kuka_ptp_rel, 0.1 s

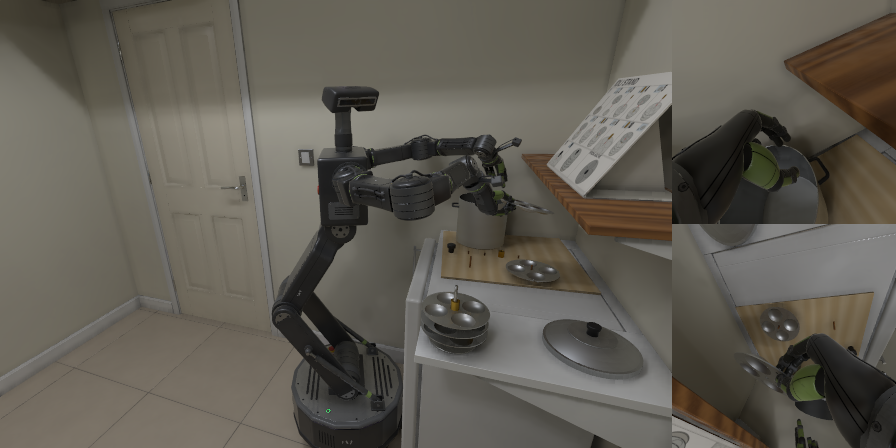R joints 106 68 -98 123 -110 52 40, 539 -217 1142, 91 41 -8, -7 -4 -100, 0, tips 16 46 122, 23 59 124, 6 57 124, -10 42 56, -22 42 51. L joints 97 9 -88 66 44 -105 120, 658 109 1126, 38 3 -93, -38 -91 -18, 39, tips 15 -20 125, 24 -74 126, 6 -74 126, -10 -40 66, -21 -39 60. Torso joints 451. Base. Camera 35 -1243 1450, -4 94 -34, 100 3 -4

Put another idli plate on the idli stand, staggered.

R: PTP_REL {A1 -0.64, A2 3.14, A3 0.56, A4 -1.85, A5 9.87, A6 -1.50, A7 -14.57}
L: PTP_REL {A1 -0.02, A2 0.02, A3 0.00, A4 -0.04, A5 0.00, A6 0.05, A7 -0.03}
L: GRIP(39.2)
